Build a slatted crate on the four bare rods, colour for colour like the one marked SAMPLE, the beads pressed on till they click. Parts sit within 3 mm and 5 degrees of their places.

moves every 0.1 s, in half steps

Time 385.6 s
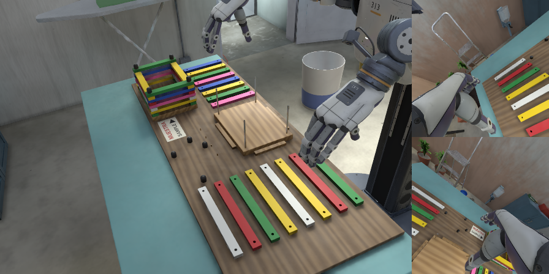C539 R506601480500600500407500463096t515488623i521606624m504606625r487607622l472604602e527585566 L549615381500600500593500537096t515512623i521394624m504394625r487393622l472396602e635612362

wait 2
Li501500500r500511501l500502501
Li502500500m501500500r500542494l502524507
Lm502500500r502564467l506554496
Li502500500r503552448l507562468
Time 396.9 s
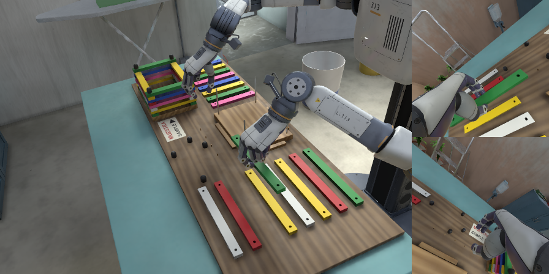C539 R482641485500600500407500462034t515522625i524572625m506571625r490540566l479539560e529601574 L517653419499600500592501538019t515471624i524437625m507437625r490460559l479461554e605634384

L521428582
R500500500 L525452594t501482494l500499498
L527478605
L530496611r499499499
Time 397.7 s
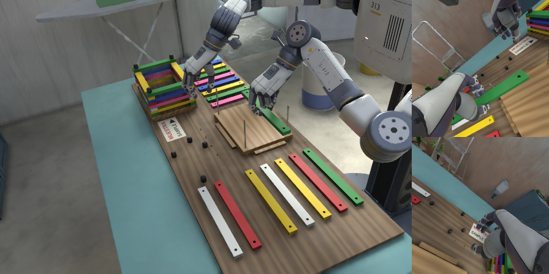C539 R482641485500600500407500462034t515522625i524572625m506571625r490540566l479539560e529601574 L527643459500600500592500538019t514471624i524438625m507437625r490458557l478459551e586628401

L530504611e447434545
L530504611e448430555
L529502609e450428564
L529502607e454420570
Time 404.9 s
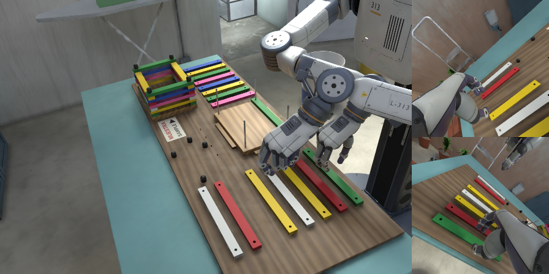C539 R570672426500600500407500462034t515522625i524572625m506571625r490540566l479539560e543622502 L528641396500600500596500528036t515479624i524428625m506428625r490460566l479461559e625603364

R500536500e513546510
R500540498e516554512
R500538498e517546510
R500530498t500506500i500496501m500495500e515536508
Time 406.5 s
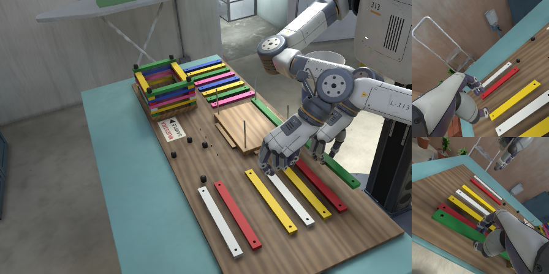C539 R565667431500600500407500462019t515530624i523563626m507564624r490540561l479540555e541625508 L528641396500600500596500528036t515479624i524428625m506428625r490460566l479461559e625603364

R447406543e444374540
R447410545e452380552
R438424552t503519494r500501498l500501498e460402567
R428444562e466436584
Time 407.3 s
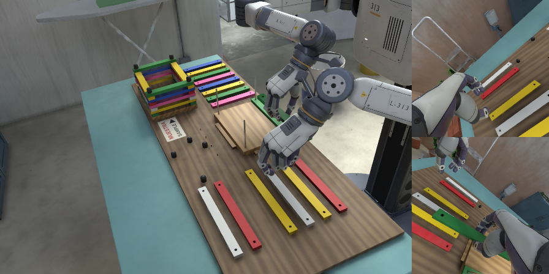C539 R537645454500600500407500462019t515530624i523563626m506564624r490541557l478541551e525599539 L528641396500600500596500528036t515479624i524428625m506428625r490460566l479461559e625603364

R413498574r499502499e496498609
R413498574e505508604
R413498574
R411498574
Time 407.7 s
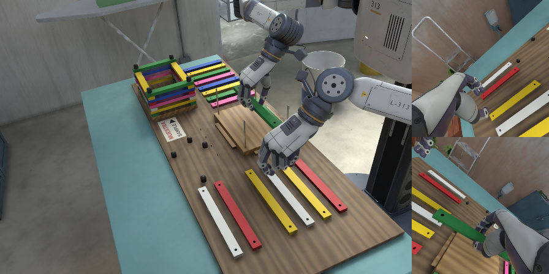C539 R520644468500600500407500462019t515530624i523563626m506564624r490543556l478542551e526599560 L528641396500600500596501528036t515479624i524428625m506428625r490460566l479461559e625602364

R415502573
R422498566
R443508546
R468520528
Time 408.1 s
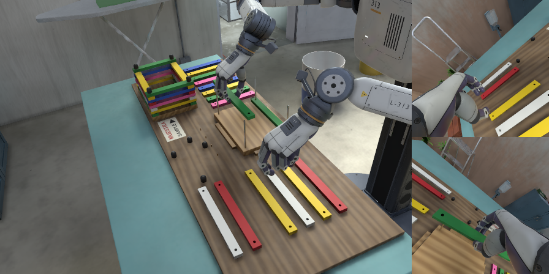C539 R505645481500600500407500462019t515530624i523563626m506564624r490543556l478542551e529600574 L528641396500600500596500528036t515479624i524428625m506428625r490460566l479461559e625602364

R486518512
R495508503
hold
hold
hold
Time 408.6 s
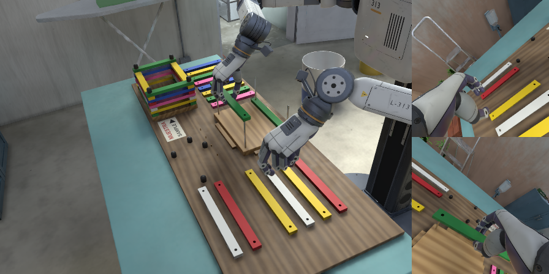C539 R503647483500600500407500462019t515530624i523563626m506564624r490543556l478542551e529602576 L528641396500600500596500528036t515479624i524428625m506428625r490460566l479461559e625602364

R500502498498504500500
R502508498496506497500
R502514498
R500520500498502500500
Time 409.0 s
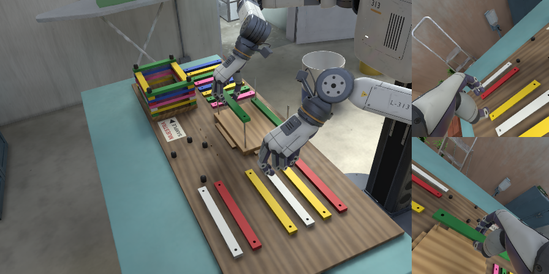C539 R503649482501600498406500465019t515530624i523563626m506564624r490543556l478542551e529603576 L528641396500600500596500528036t515479624i524428625m506428625r490460566l479461559e625602364

R500530500
R500540500
R500558500
R500576500
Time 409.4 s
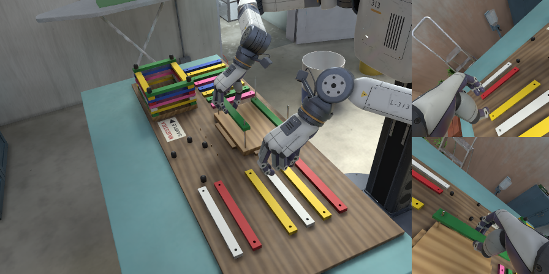C539 R503659482501600498406500465019t515530624i523563626m506564624r490543556l478542551e530607576 L528641396500600500596500528036t515479624i524428625m506428625r490460566l479461559e625602364

R502588500e505536495
R500586500
R500570500
R500550500t503514496i499491497m500494498
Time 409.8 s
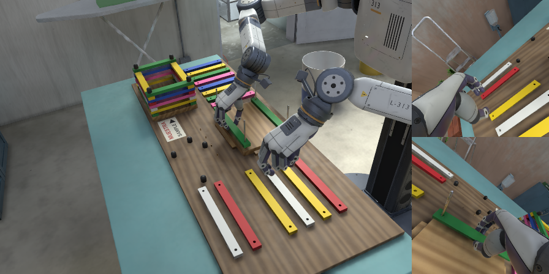C539 R503674482501600498406500465019t515530624i523563626m506564624r490543556l478542551e531614575 L528641396500600500596500528036t515479624i524428625m506428625r490460566l479461559e625602364

R502528500t501505499i500497499m500498499
R500512500t500499500i500501500m500501500
Rt500497500i500503500m500503500
Rt500495500i499505500m500505500
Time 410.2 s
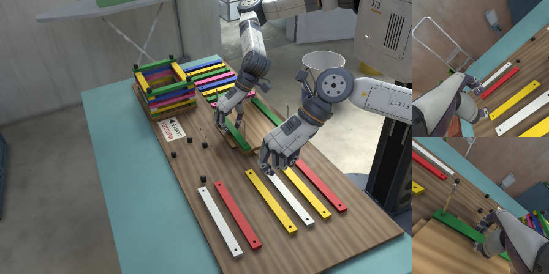C539 R503676482501600498406500465023t515527624i524566626m506566625r490543556l478542551e531616575 L528641396500600500596500528036t515479624i524428625m506428625r490460566l479461559e625602364

Rt500493500i500508500m500508501r500498504l500499504
Rt500493500i500506500m500504501r500499504l500499503
Rt500494500i500503500r500498507l501498506
R500492502t500498500i500498500m500497500
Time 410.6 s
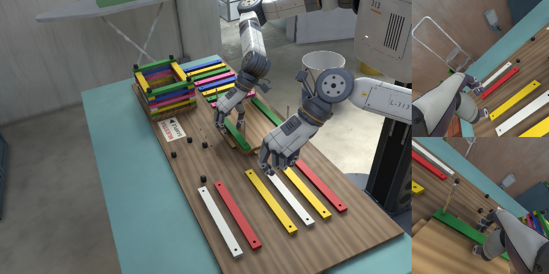C539 R503677482501600498406500465036t515521624i523572626m506571625r490541562l478540555e531616575 L528641396500600500596500528036t515479624i524428625m506428625r490460566l479461559e625602364

R500474502m500498500r500499504l501499504
R498450512500494500500t500503500
R498428526500484500500t500503500r500500502l500500502e506458541
R498414542500472500500t500503500e515444563
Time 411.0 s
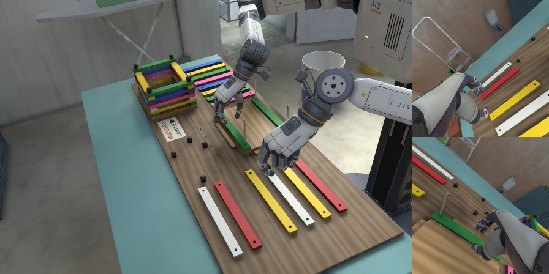C539 R503666486501600498409500459032t515523624i523570626m506570625r490540565l479539559e532611579 L528641396500600500596500528036t515479624i524428625m506428625r490460566l479461559e625602364

R498414554500466500500e525444576
R497420562500462500500r500500501
R497428564500460500500
R495438564500460500500
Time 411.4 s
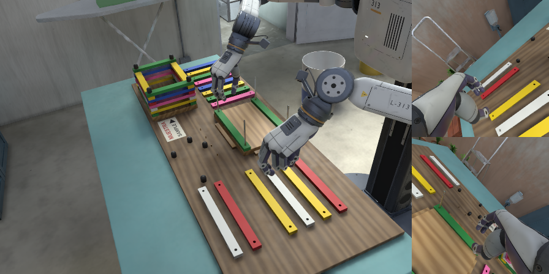C539 R502651498501600498423500437031t515524624i523570626m506570625r490540566l478539559e538602594 L528641396500600500596500528036t515479624i524428625m506428625r490460566l479461559e625602364

R495454564500460500500
R495472564500460500500
R497486562500460500500
R497496564500460500500
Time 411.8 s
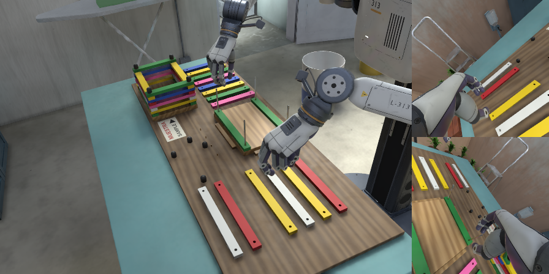C539 R502645510501600499443499418031t515524624i523570626m506570625r490540566l478539559e547598605 L528641396500600500596500528036t515479624i524428625m506428625r490460566l479461559e625602364

R497498564500460500500
R495502564500460500500
R495506562502460500500
R497514562502460500500
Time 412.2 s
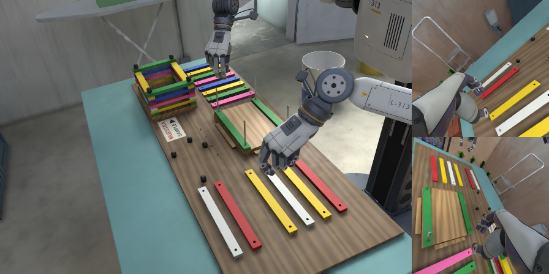C539 R501646523501600499467500406031t515524624i523570626m506570625r490540566l478539559e553598612 L528641396500600500596500528036t515479624i524428625m506428625r490460566l479461559e625602364

R497518564500460500500
R497528564500460500500
R497536564500460500500
R497542562502460500500
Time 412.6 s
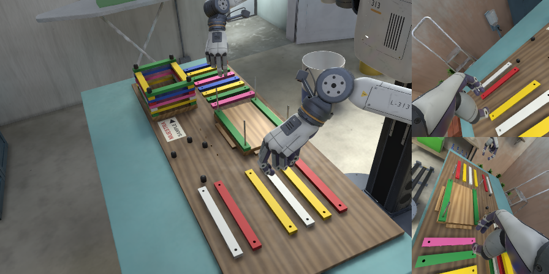C539 R500652535501600499494499400031t515524624i523570626m506570625r490540566l478539559e557600615 L528641396500600500596500528036t515479624i524428625m506428625r490460566l479461559e625602364

R495544562502460500500
R495546562500460500500
R497546562500460500500e496502497
R497548562500462502500
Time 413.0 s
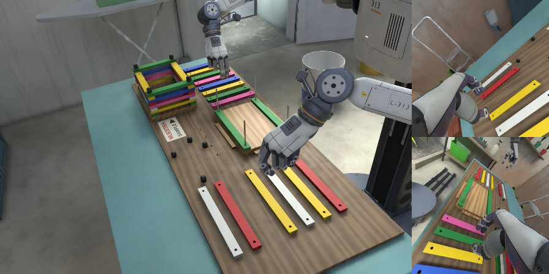C539 R499661548501600500521499402031t515524624i523570626m506570625r490540566l478539559e557601615 L528641396500600500596500528036t515479624i524428625m506428625r490460566l479461559e625602364

R495548560502462502500
R497550546502470500500
R498548526502482500500
R501538510
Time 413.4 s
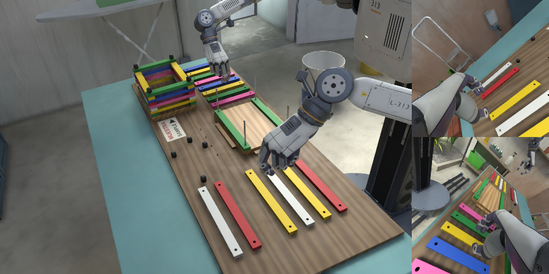C539 R499670556500600500537500407031t515524624i523570626m506570625r490540566l478539559e556603614 L528641396500600500596500528036t515479624i524428625m506428625r490460566l479461559e625602364

hold
R500504502500500500500
hold
hold
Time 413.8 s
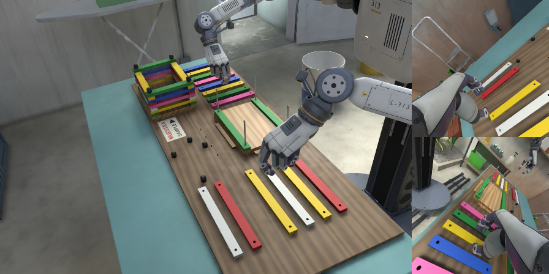C539 R499672556500600500537500407031t515524624i523570626m506570625r490540566l478539559e555604613 L528641396500600500596500528036t515479624i524428625m506428625r490460566l479461559e625602364

R500520500
R500540500
R502550500
R502546500
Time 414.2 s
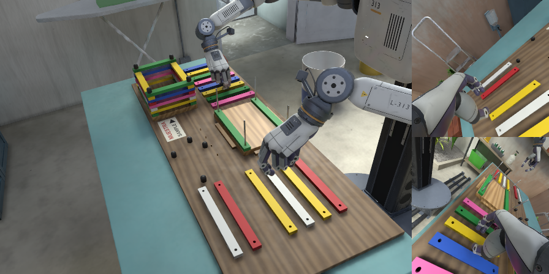C539 R499679556500600500538500407031t515524624i523570626m506570625r490540566l478539559e554606613 L528641396500600500596500528036t515479624i524428625m506428625r490460566l479461559e625602364

R502530502
R502514502t500504500i500494500m500495500
R500506500
R498506500t500504500i500493500m500495500
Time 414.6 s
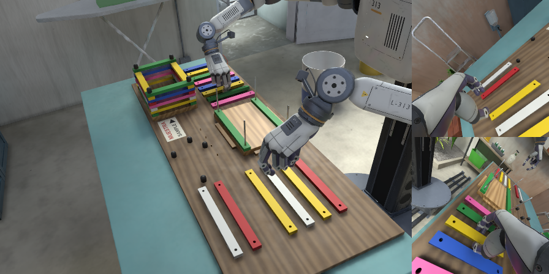C539 R499681556500600500537500407023t515527624i524565626m506565625r490540566l478539559e554607612 L528641396500600500596500528036t515479624i524428625m506428625r490460566l479461559e625602364

Rt500504500m500496500
Rt500503499i500497499m500499500
Rt501511497i499494498m500497498r500500498l501500498
R500502498t501518495i499491497m500494497r500500497
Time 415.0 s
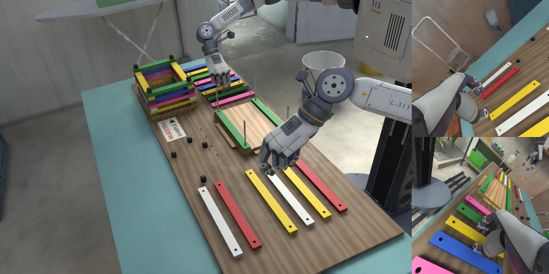C539 R499681556500600500537500407020t515528624i524563626m506563624r490540565l479539558e554607612 L528641396500600500596500528036t515479624i524428625m506428625r490460566l479461559e625602364

R501488496t502520494i499491497m499493497l501500497
R501470492i499490497m499492497r500500497
R506448475t502519494i498489497m499491497r500500497l501500498
R513434453l500500498
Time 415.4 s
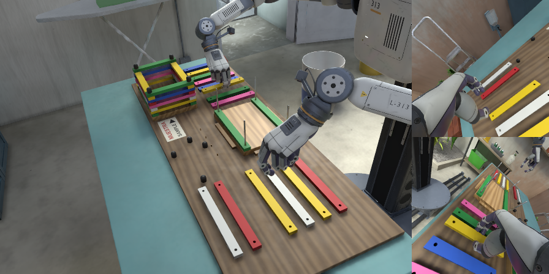C539 R500675553500600500537500407019t515529624i524562626m506563625r490540561l479539556e554606612 L528641396500600500596500528036t515479624i524428625m506428625r490460566l479461559e625602364

R520428432r500500497l500500498
R521430422e485482490
R522434414r500501497l500501498
R523434412
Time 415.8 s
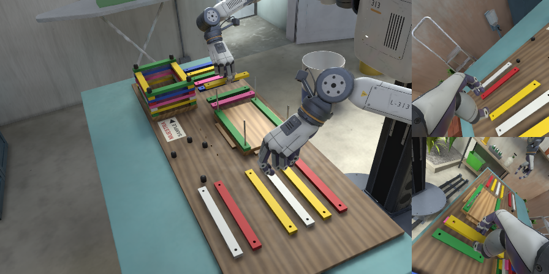C539 R504661538500600500537500407019t515529624i523562626m506563625r490541559l479540553e553602611 L528641396500600500596500528036t515479624i524428625m506428625r490460566l479461559e625602364

R523436412
R524438415r500501498l500501498
R522442416
R521450424e468484467
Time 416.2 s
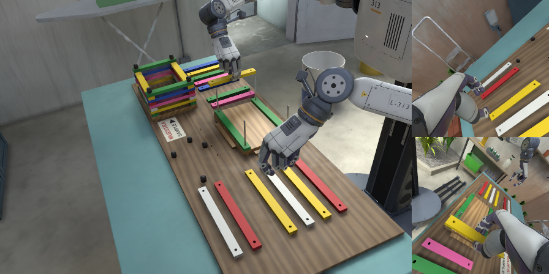C539 R509649521500600500537500407018t515529624i523562626m506563625r490542556l478541551e547601606 L528641396500600500596500528036t515479624i524428625m506428625r490460566l479461559e625602364

R514472441r500501499
R509494463
R504506484
R503504496
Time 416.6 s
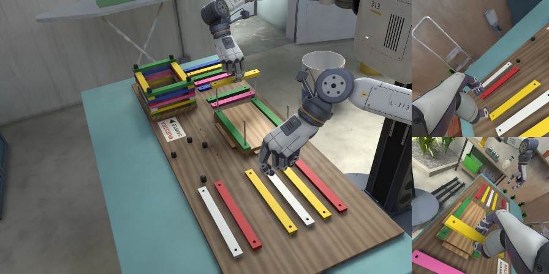C539 R510647514500600500537500407018t515529624i523562626m506563625r490542556l478541551e544600602 L528641396500600500596500528036t515479624i524428625m506428625r490460566l479461559e625602364

hold
R500500500
hold
R500502500
R502504498500502498500
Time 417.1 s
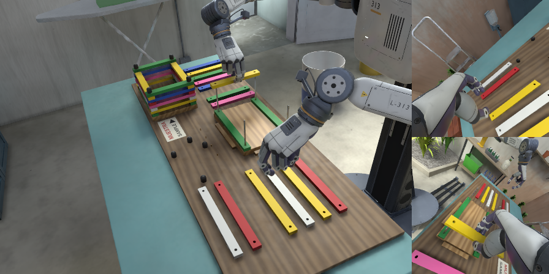C539 R510647514500600500537500407018t515529624i523562626m506563625r490542556l478541551e544600602 L528641396500600500596500528036t515479624i524428625m506428625r490460566l479461559e625602364

R504510499
R504516499
R502522500
R500528502
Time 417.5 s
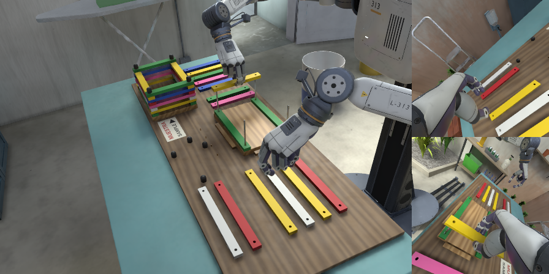C539 R511651514501600500537500407018t515529624i523562626m506563625r490542556l478541551e544601602 L528641396500600500596500528036t515479624i524428625m506428625r490460566l479461559e625602364

R498542500
R500562500
R500576500
R500580500
